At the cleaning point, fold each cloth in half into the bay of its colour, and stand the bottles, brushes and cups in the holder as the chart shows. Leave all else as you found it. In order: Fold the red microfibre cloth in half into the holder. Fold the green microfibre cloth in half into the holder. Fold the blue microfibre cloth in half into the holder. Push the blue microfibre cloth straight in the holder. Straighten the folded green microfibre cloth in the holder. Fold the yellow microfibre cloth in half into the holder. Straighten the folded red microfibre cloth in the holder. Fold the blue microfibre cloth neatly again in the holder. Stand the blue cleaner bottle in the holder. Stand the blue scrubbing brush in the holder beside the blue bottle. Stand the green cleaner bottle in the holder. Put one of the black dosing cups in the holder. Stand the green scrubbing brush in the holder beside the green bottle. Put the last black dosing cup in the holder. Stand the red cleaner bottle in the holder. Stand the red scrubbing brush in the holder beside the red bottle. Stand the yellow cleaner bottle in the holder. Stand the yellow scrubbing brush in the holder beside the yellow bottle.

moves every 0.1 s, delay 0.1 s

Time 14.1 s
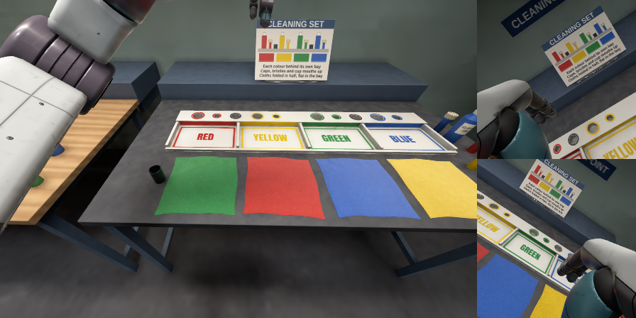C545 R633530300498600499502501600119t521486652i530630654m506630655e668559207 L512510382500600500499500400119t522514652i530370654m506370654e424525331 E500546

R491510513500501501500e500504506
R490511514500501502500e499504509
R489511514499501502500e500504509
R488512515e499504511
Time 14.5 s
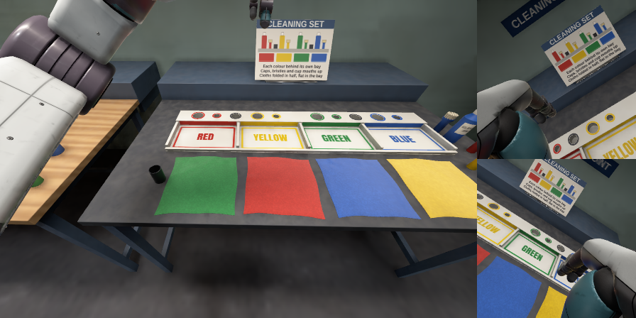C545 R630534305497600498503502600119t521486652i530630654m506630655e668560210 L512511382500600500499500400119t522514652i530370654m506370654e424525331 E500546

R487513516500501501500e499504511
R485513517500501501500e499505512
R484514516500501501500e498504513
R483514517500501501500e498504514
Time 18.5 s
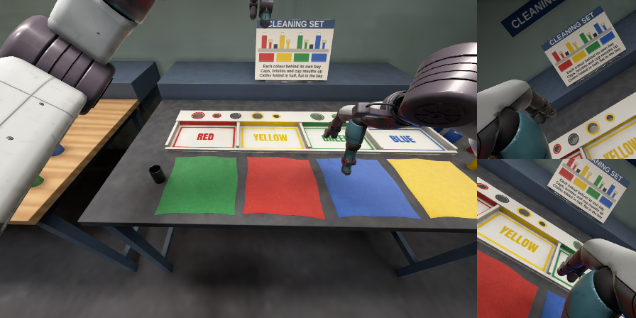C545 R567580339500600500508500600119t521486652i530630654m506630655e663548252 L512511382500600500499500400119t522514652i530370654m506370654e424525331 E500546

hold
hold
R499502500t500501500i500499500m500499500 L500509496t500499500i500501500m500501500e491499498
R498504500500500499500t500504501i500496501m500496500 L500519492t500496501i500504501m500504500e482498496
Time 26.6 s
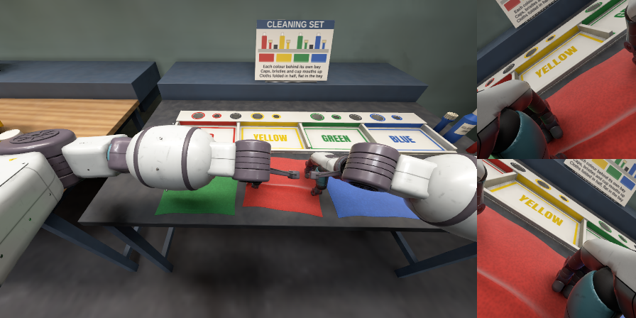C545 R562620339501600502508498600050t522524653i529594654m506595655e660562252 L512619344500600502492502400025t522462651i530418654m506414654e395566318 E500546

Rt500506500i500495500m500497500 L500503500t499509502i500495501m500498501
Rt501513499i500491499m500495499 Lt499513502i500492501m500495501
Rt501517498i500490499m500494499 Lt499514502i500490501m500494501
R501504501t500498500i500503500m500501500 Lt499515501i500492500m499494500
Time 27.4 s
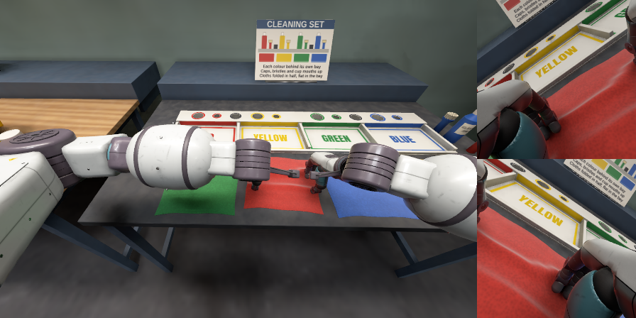C545 R562620339501600502508498600042t522530652i529592654m506592654e660563252 L513619344500600502492502400045t522472652i530407654m505407654e395566318 E500546

Rt500502501i500497500m500499500 Lt500495500i500503500m501502500
Rt501508499i500493499m500497500 L499503498t501485498i500510499m501506499
Rt501511498i500491498m500495499 Lt502477494i500515497m501509497
Rt501516497i500489498m500493499 Lt502475494i500515497m500509498
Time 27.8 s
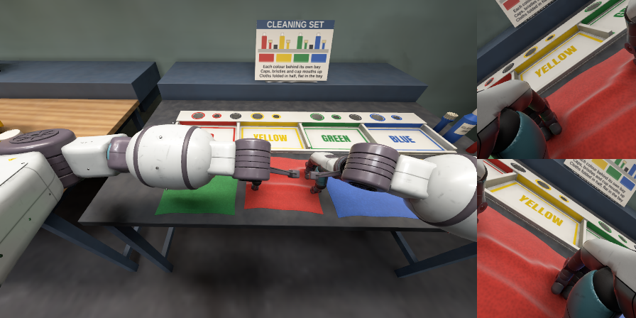C545 R562620339501600502508498600037t522532652i529587654m506591654e660563253 L512619343500600501492501400035t522466652i530412654m506410654e395566318 E500546

Rt501515497 Lt501484496m500507499
Rt501509498m500496499 L500502501t500498500i500503500
R500502500t499484503i500508502m500502501 L500502500t499506503i500498502m500502501
R500503500t499480504m500503502 Lt499509504i500496502
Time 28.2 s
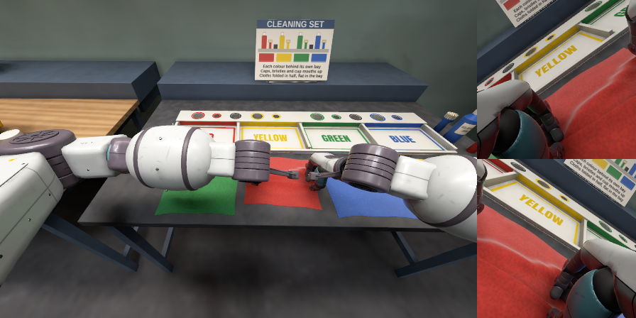C545 R562620339501600502508498600017t522544650i529578652m506585653e660563252 L512619344500600502492502400007t523448648i530424652m506418653e394566318 E500546

Rt499477504m500503502 Lt499508503i500496501
Rt499479503i500504501 L500503500t499506502i500497501m500502501
Rt499479502i500501500 L500504500t499506502i500498501
Rt500494502m500499500 Lt499506502i500498501m500501501
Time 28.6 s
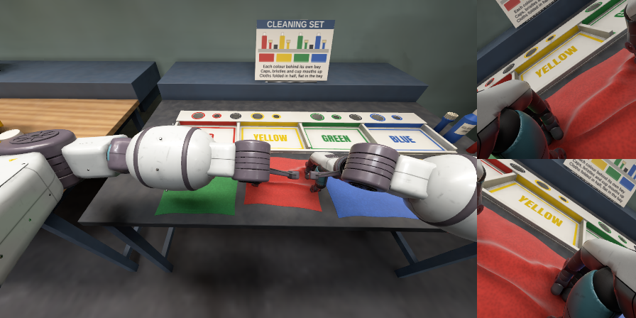C545 R562620340501600502508498600034t522533652i529588655m506588655e660563252 L512619344500600502492502400015t522454651i530420653m506418653e395566318 E500546

R500504498t500502500i500497499m500498499 L500504499t499509502i500497501m500499501
Rt501510499i500494499m500496499 L500503499t499513503i500496501m500497501
Rt501515497i500490498m500495498 Lt499514503i500496501m500496501
Lt499514502i500496500
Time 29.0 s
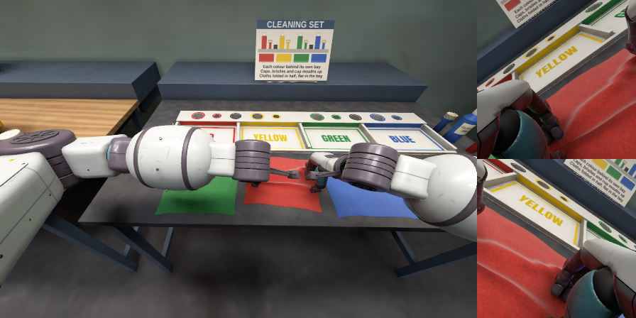C545 R562620339500600502508498600029t521535652i529584654m506585654e660563253 L512619344500600502492502400020t522458652i530418654m506418654e395566318 E500546

R500501501500500500500t500495501i500503501m500501501 L500501501500500500500t499515502i500498500m499497500
Rt500487502 Lt499517502m499497500
Rt499484503 Lt499515501
Rt500488502 Lt499512501m501500500
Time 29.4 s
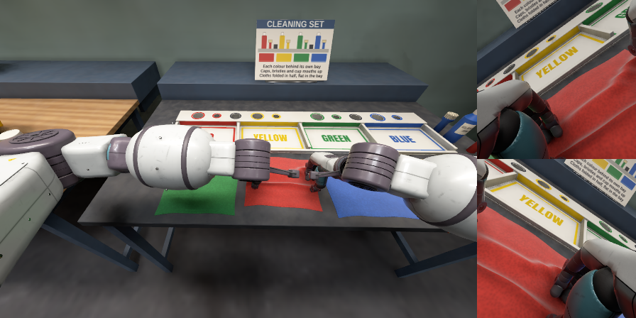C545 R562620339500600501508499600028t522536652i529584654m506584654e660563252 L512619344500600502492502400032t521467653i530415654m505414654e394566318 E500546

Rt500490501 Lm501501500
Rt500491501 Lt500509501
Lt500497500i500503500
Lt501489498i500507498m500503499
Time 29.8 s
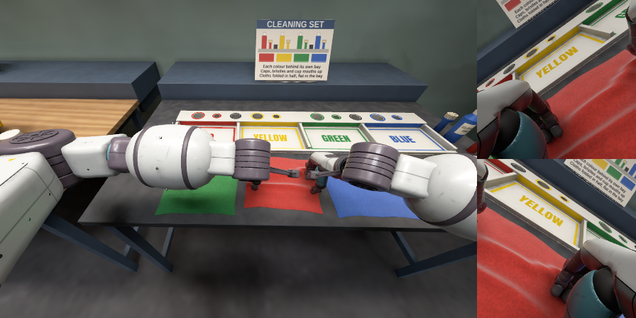C545 R562620339500600502508498600035t521529653i529585654m506585655e660563252 L512619344500600502492502400037t521472653i530415654m506415654e394566318 E500546

Rt500494501i500501500m500502500 Lt501484497i500509498m500504499
Lt501488498i500505499m500503499
R500503499t500494501i500503500m500503500 L500501500500500500500t500496500i500501500
Rt500492500i500503500m500503500 Lt500504501i500496501m500499500
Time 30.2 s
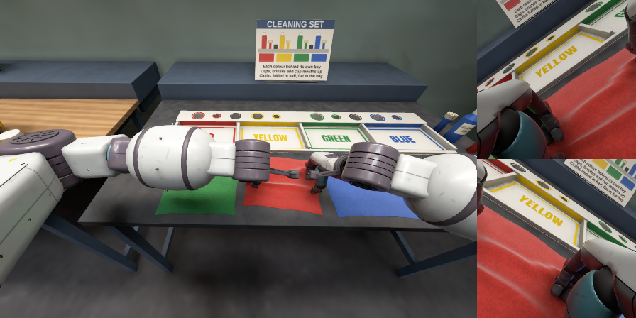C545 R562619339500600502508498600038t521528654i530586654m506586655e660563252 L512619344500600502492502400018t522459651i530423653m506418653e394566318 E500546

Lt499510502i500492501m500496501
Lt499513502i500490501m500494501
R501503499 Lt499513502i500492501
Lt499512502
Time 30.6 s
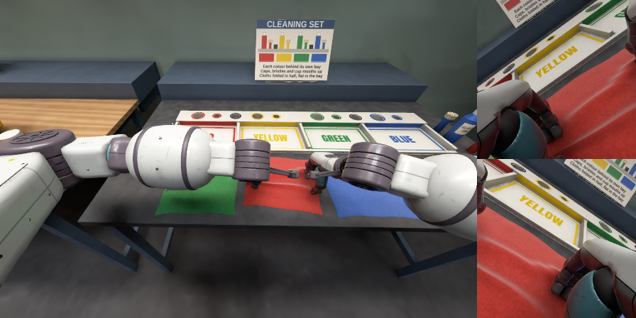C545 R562620339500600501508499600042t521526653i530588654m506589655e660563252 L512619344500600502492502400031t522465652i530414654m506413654e394566318 E500546

Rt500494501 Lt500511501
R500504499 Lt500510501
Rt499491501i500503500m500502500 L501502499t500509501
R500503498 Lt500511501i500497500m500497500
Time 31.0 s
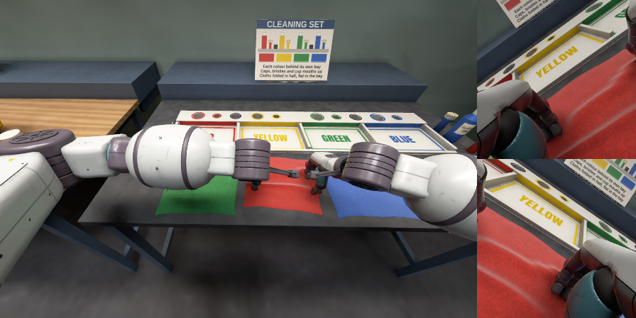C545 R562620339500600501508499600042t522526653i530588654m506589655e660563252 L512619344500600502492502400040t521473653i530412655m506412654e394566318 E500546

Rm500502500 L501503499
Rt500491501 Lt500510501
Rt500490501i500502500m500502500 L500504498
Rt500488501i500503500m500503500 L500503498t500512500i500497500m500497500
Rt500487500 Lt500512500
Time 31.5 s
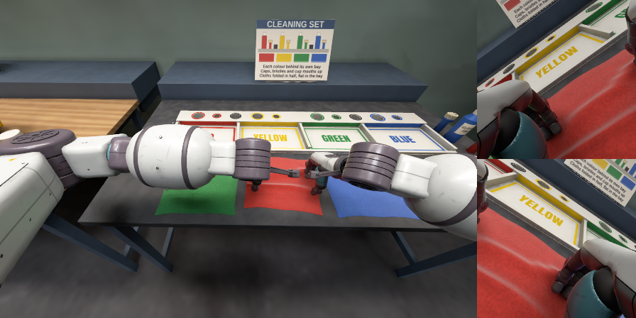C545 R562620339500600501508499600046t521525653i530591654m506591655e660563252 L512619344500600502492502400046t521475653i530409655m506409654e395566318 E500546

Lt500512500
Rt500488500 L500503498t500510500i500498500m500498500
Rt500488500i500503500m500503500 Lt501511500i500497500m500497500
hold
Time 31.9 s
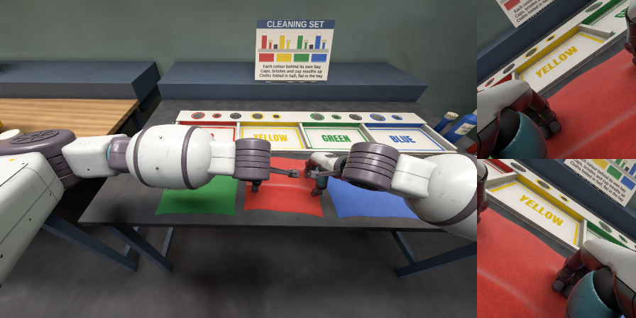C545 R562620339500600501508499600054t521520653i530594654m506594655e660563252 L512619344500600502492502400054t521481653i530406655m506406654e395566318 E500546

Rt500487500i500505500m500505500 L501503498t501512500i500496500m500496500
R500504498t500488500i500503500
hold
R500503498t500491500 L500503498
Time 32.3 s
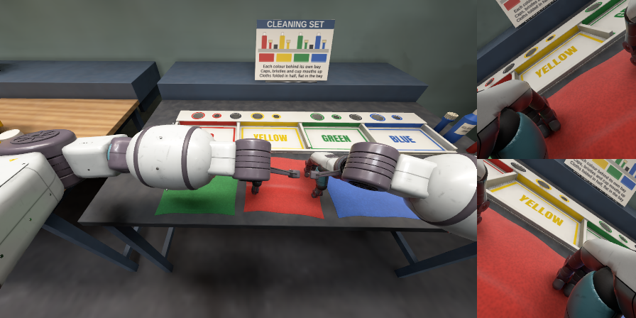C545 R562620339500600501508499600062t521515653i530598654m505598655e660563252 L513619344500600502492502400062t521485653i530403655m506403654e395566318 E500546

Lt500506500
L500504498500500500500t500505501m500499500
R501503499500500500500t501496500i500499500m500499500 L500503499499500500500
R501503499499500500500t501504500i500497500m500498499 L500503499498500500500t500504501
R501504499498500500500t501510500i500494500m500497499 L500503500498500500500t500503500i500501500
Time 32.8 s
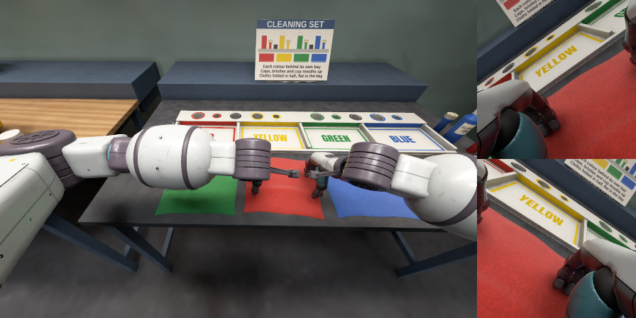C545 R562620339500600501508499600066t521513653i530599654m505599655e660563252 L512619343500600501492501400065t521486653i530401655m506401654e395566318 E500546

R500503500498501501500t500512499i500493499m500496499 L500503500498500501500t500494500i500504500m500502500
R500503500498501501500i500495500 Lt501484498i500509499m500505499
R500503500499500500500t500505500m500496500 Lt501475497i500514498m500508499
L500504499t500501500i500498500m500499501
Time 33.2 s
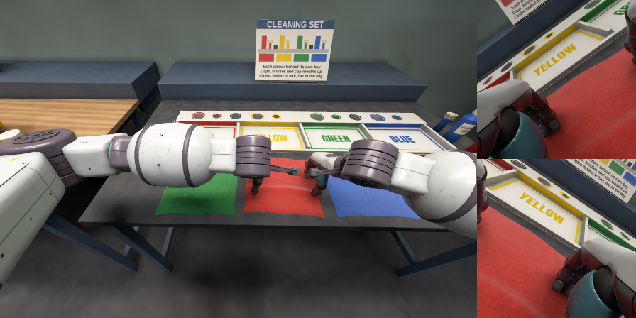C545 R562620339500600498508502600052t522523653i530593654m505597654e660563253 L512619344499600499492499400060t522483653i530402655m506402654e395566318 E500546

Rt500499500i500498500m500496500 Lm500496501
Rt500499500 Li500490501m499494501
R501504500 Lt500507500i500491501m499494501
Rm500499501 Lt500504500
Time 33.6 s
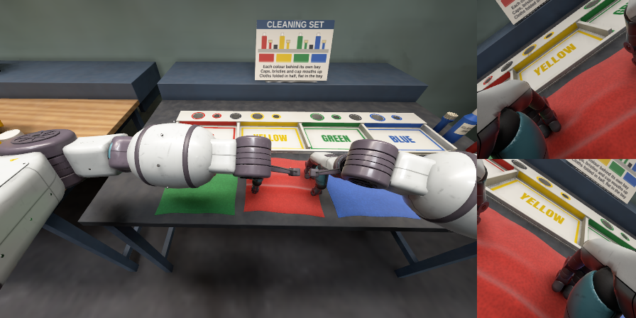C545 R562620339500600499508501600049t522524653i529594655m505592654e660563253 L512619343499600499492499400057t521481653i530404654m506403654e395566318 E500546

Rt500499500 L500504501t500502500i500492500m500495501
Lt500499500i500492500
Lm500496501
hold
